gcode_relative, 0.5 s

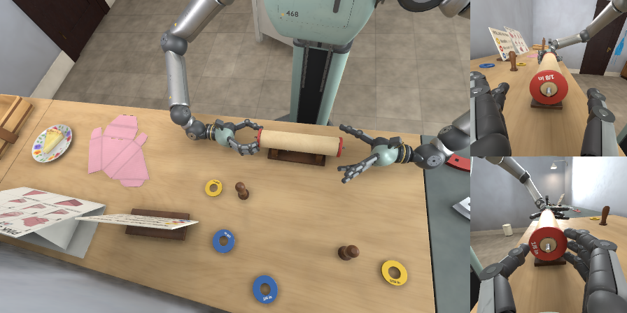R 419 -75 79, -19 98 1, 98 19 0, 61, tips 0 -41 145, 23 33 146, 0 38 147, -23 32 147. L 360 204 80, 22 -98 0, -98 -22 0, 126, tips 0 75 145, 23 -100 131, 0 -74 147, -23 -103 129. Base. Camera 776 148 806, -32 -32 -89, -42 89 -17

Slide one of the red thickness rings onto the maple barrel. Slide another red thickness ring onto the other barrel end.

T1 G91 G1 X0.0 Y0.0 Z0.0 A0.0 B0.0 C0.0 S125.9
T1 M100 (thumb) 0.0 -38.3 0.3
T1 M100 (index) 0.0 64.6 -12.3
T1 M100 (middle) 0.0 38.3 2.1
T1 M100 (ring) 0.0 68.2 -16.2
T2 M100 (index) 0.0 -0.6 -1.0
